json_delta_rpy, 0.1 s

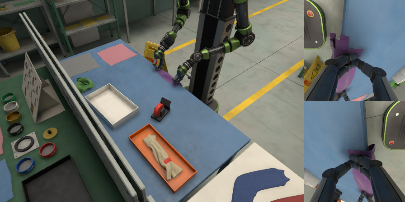R 373 -104 14, 35 23 -91, -94 12 -33, 0, tips 0 -2 143, 12 -4 143, -12 1 145. L 378 109 16, 36 -23 -90, 93 12 34, 0, tips 0 1 142, 12 1 143, -12 -1 145. Base. Camera 1140 888 944, -40 -57 -72, -80 60 -3

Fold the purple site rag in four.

{"right": {"position": {"x": -3.4, "y": -0.2, "z": 0.1}}, "left": {"position": {"x": -3.1, "y": 0.0, "z": 0.0}}}
